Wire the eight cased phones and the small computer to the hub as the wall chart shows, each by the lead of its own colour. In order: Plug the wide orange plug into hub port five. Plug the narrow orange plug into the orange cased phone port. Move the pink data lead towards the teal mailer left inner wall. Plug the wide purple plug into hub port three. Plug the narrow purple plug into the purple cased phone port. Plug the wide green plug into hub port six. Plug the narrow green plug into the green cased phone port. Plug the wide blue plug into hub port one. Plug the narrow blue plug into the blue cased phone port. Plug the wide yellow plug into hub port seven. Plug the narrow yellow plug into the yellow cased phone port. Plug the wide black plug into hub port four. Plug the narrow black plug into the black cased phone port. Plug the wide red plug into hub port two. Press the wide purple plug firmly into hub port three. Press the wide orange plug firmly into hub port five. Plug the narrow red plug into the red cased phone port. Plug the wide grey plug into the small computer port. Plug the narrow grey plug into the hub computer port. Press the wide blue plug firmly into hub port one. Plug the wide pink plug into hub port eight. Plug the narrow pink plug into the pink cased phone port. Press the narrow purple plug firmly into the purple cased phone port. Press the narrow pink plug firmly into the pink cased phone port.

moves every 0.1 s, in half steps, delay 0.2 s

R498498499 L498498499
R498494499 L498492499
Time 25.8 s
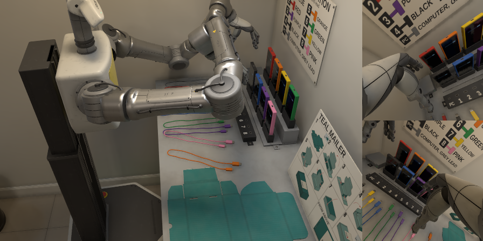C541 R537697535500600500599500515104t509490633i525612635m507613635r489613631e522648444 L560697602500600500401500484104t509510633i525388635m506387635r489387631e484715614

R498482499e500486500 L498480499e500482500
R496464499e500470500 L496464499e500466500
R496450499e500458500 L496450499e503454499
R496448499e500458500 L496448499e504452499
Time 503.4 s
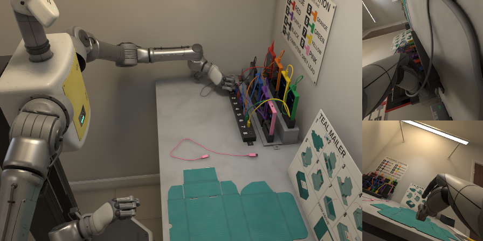C541 R455733413581544538547412502009t517533622i518568624m507547581r489544571e396688322 L555748599591541509488504599000t518460621i519438622m507452568r489453560e427702601

L503506499t504466481
Lt504466481
Lt504466481
Lt504466481
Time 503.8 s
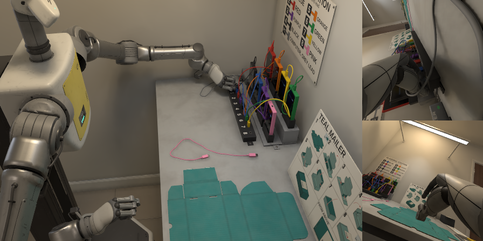C541 R455733413581544538547412502009t517533622i518568624m507547581r489544571e396688322 L555748599590543509488504599000t518460621i519438622m507452568r489453560e428700601

L502504501t504469484i507528481m500500501r500501501e503494504
L500498500t501483492i503516491m500501505r500502505e498494504
L497496501502500496500t499499499i500501499m499501509r500502507e495500502
L494496499501500494500t499505501i498496501m499499508r500504508
L493494501501498494500t499506501i497495501m500500507r500502507
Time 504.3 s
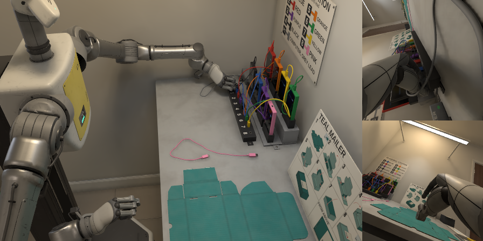C541 R455733413581544538547412502009t517533622i518568624m507547581r489544571e396688322 L555748599590543509488504599000t518460621i520438622m507452569r489454561e427700602

L493486501502498492500i498495502m500501504
L495482502502500490500i498496501m500501503
L496480500501500489500t500499500i499499500
L498480499500500491500t500499500i500501500
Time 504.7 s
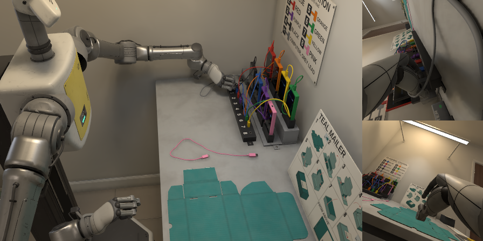C541 R455733414581544538547412502009t517533622i518568624m507547581r489544571e396688322 L554746599592538510488504599007t517466622i518433624m507453579r489457571e424701602

L500482500501500494500
L500484500i500501500
hold
hold
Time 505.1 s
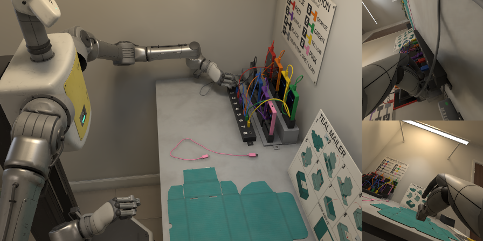C541 R455733414581544538547412502009t517533622i518568624m507547581r489544571e396688322 L554742599594534510488504599006t517465622i518433624m507453580r489457571e423702602

hold
L496498498
L495500497
L494502499
L494502499
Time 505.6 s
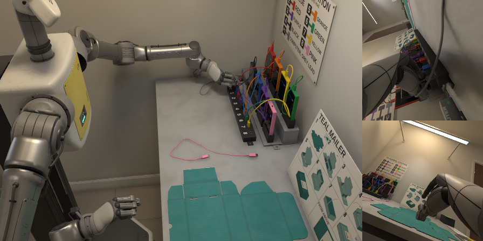C541 R455733414581544538547412502009t517533622i518568624m507547581r489544571e396688322 L554742599594533510488504599006t517465622i518433624m507453580r489457571e422702602

hold
hold
hold
Lt501496500i501504500
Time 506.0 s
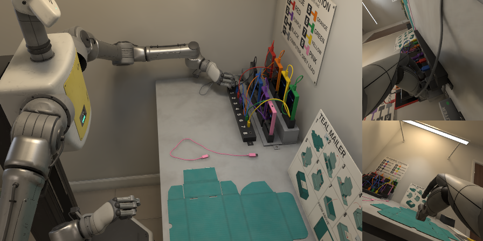C541 R455733414581544538547412502009t517533622i518568624m507547581r489544571e396688322 L554742599594533510488504599006t517465622i518433624m507453580r489457571e422702602

Lt501495500i501506500
Lt501495500
Lt501495500i500506500
Lt501495500i500506500
Lt501495500i501506499
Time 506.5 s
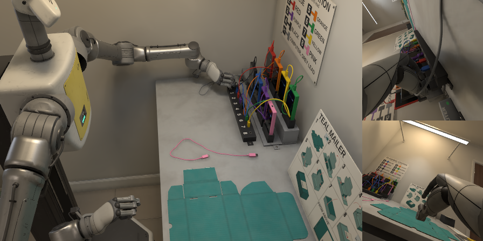C541 R455733414581544538547412502009t517533622i518568624m507547581r489544571e396688322 L554742599594533510488504599000t518460622i519438624m507453580r489457571e422702602

Lt500499500i500502499
Lt501485494i503516491m500500499r500499499
Lt503473485i506527481m500500496r500500497
Lt503475487i505526483
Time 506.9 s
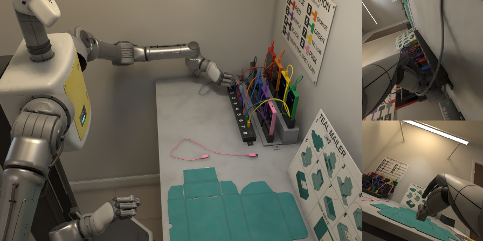C541 R455733414581544538547412502009t517533622i518568624m507547581r489544571e396688322 L554742599594533510488504599000t518457623i519440625m507453580r489457571e422702602

Lt503476487i504527481m500500497r500500497
Lt504473484i506527480m500500497r500500497
Lt504469482i507529477m500500497r500500497
Lt505466478i508532473m500500497r500500497
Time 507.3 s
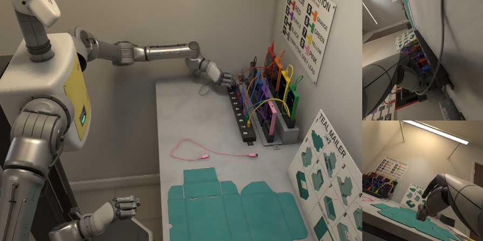C541 R455733413581544538547412502009t517533622i518568624m507547581r489544571e396688322 L554742599594533510488504599000t519456623i520443624m507453575r489456567e422702602

Lt505465477i508533472m500500497r500499497
Lt505465477m500500497r500499497
Lt505465477m500500497r500499497
Lt505465477m500500497r500499498
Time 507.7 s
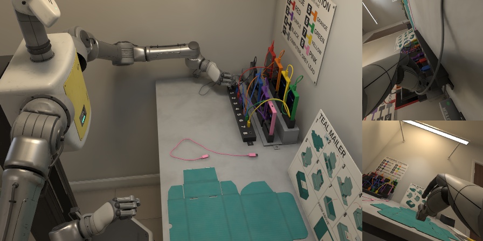C541 R455733413581544538547412502009t517533622i518568624m507547581r489544571e396688322 L554742599594533510488504599000t519455623i520442624m507453572r489456564e422702602

L500500500t505465476m500499498
L500502500t505465476i508534471m500499498r500498499
L500504500t505465476m500499499
L500506500t505465476
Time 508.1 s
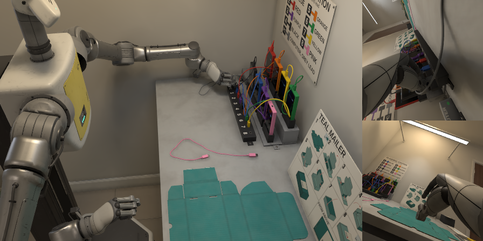C541 R455733413581544538547412502009t517533622i518568624m507547581r489544571e396688322 L554742599594533510488504599000t519455623i520442624m507452568r489454561e422702602

L500508500t505465476
L500510500500500500500t505465477
L500512500t505465477
L500516500t505465476
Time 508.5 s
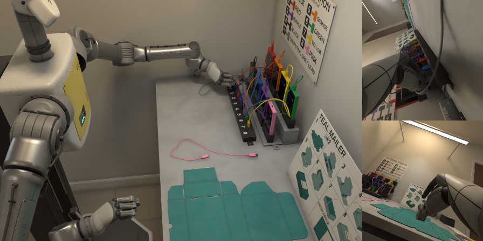C541 R455733413581544538547412502009t517533622i518568624m507547581r489544571e396688322 L554742599594533510488504599000t519455623i520442624m507452568r489453560e423702602

L498518499t505465476
L497520501t505465476
L497520501t505465477
L497520501t505465477
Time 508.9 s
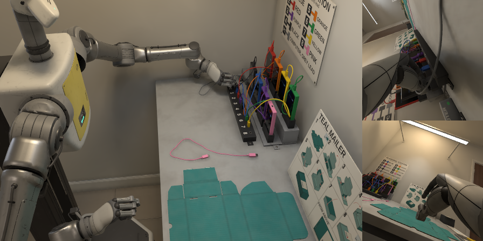C541 R455733413581544538547412502009t517533622i518568624m507547581r489544571e396688322 L554742599594532510488504599000t519455623i520442624m507452568r489453560e423703601

Lt505465477
L499514502t505465477
Lt505465477
Lt505465477
L499510502t504469481i507531475m500500501
L499502502t502484490i504517487m500501505r500502504
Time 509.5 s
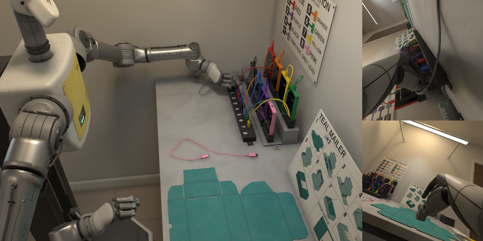C541 R455733413581544538547412502009t517533622i518568624m507547581r489544571e396688322 L554743599594532510488504599000t519455623i520442624m507452568r489453560e423703601

L499496502t499503498i500499497m500501509r500503507
L498494504t499509500i499491500m500501506r500502507
L496492503t498510501i498490501m500500503r500501506
L494492499i498490501m500500502r500500505
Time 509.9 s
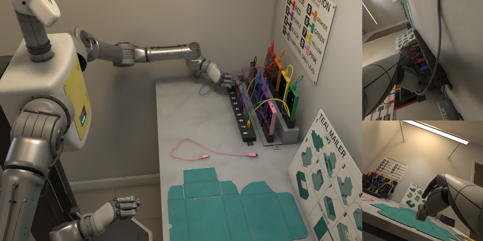C541 R455733413581544538547412502009t517533622i518568624m507547581r489544571e396688322 L554743599594533510488504599000t519456621i519441622m507453574r489456565e423703601

L486494496i499496500m500500502
L476496495t500502500i500501500m500500502e477496511
L466496493m500500502e467494513
L464496488t500499500m500500502e464496512
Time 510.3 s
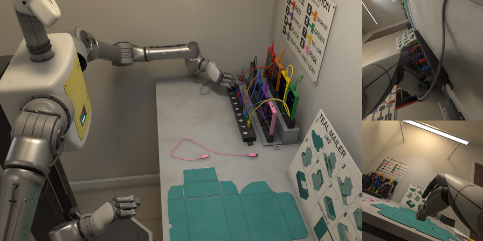C541 R455733414581544538547412502009t517533622i518568624m507547581r489544571e396688322 L552742599594533510488504599007t517466623i518432624m507453577r489456571e420702603

L471498478m500500502e470500508
L483498470m500500502e482502505
L496498465e495500502
L505500465e505500498
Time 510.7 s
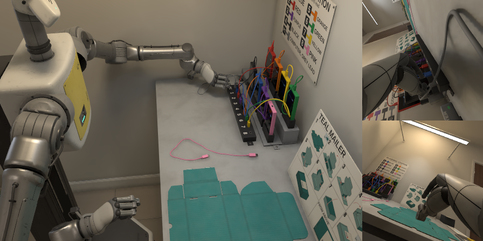C541 R455733414581544538547412502009t517533622i518568624m507547581r489544571e396688322 L546742595594533510488504599006t517465623i518433624m507453579r489456572e413702605

L514500469e516502494
L523498480e524504491
L527498490e529504489
L526498497e529502489
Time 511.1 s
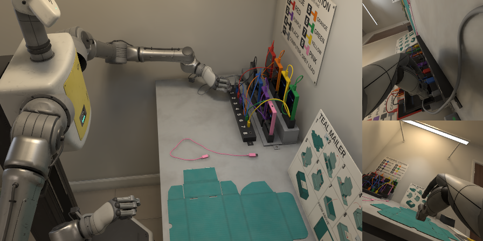C541 R455733414581544538547412502009t517533622i518568624m507547581r489544571e396688322 L549742589594533510488504599005t517465623i518433624m507453580r489456572e416702604

L522498499e527502490
L519498502e524502491
L513496501e516500494
L504496500e508500497
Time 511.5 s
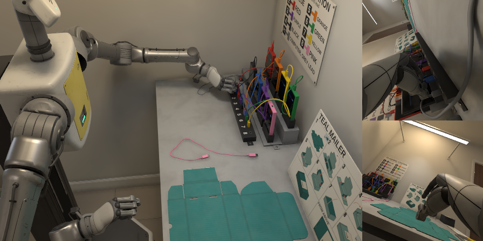C541 R455733414581544538547412502009t517533622i518568624m507547581r489544571e396688322 L554742589594533510488504599005t517465623i518433624m507453580r489456572e420702603

Le503500499
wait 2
Lt501496500i501503500
Lt501494500i501505500
hold
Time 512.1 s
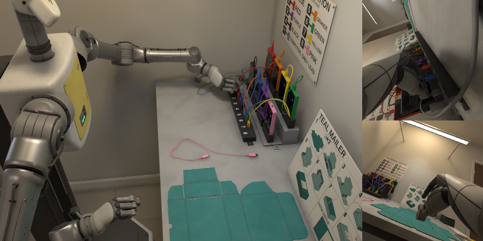C541 R455733414581544538547412502009t517533622i518568624m507547581r489544571e396688322 L555742589594533510488504599005t517465623i518434624m507453580r489456572e422702602

L498500499t500495498i500504498r500500499
Lt501488495i502512494m500500497r500500497
Lt502484493i503516491
Lt501484494i503516492m500500496r500500497
